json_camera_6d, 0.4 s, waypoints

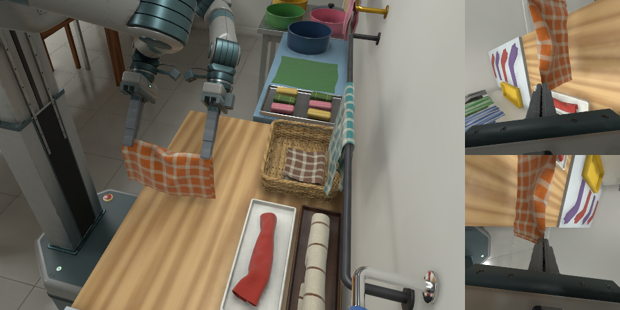R -265 -34 925, -17 98 -7, -12 -9 -99, 2. L -65 -2 896, -17 98 -6, 13 9 99, 2. Base. Camera 1616, 3 -74 -67
{"right": {"position": [-0.265, -0.034, 0.925], "rotation": [0.977, 0.163, -0.135, -0.122, -0.088, -0.989], "gripper": 0.002}, "left": {"position": [-0.065, -0.002, 0.896], "rotation": [-0.976, -0.162, 0.143, 0.131, 0.085, 0.988], "gripper": 0.002}, "base": [0.000, 0.000, 0.000]}

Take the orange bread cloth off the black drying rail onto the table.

{"right": {"position": [-0.246, -0.007, 1.064], "rotation": [0.976, 0.164, -0.141, -0.135, -0.043, -0.990], "gripper": 0.000}, "left": {"position": [-0.046, 0.027, 1.036], "rotation": [-0.976, -0.168, 0.141, 0.136, 0.043, 0.990], "gripper": 0.003}, "base": [0.000, 0.000, 0.000]}
